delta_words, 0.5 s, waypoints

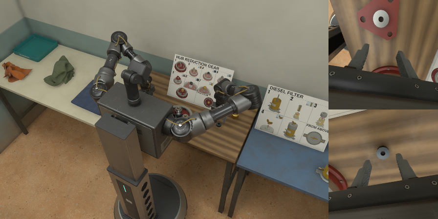R 262 1501 1227, 0 100 0, 90 0 -43, 54. L -197 1467 1375, 1 100 -1, 70 0 71, 60. Base. Camera 1565, -5 75 66, 100 6 0

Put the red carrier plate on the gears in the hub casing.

R near 1 L left 50 down 34 away 22 cw 1 tipleft 1 B500500500
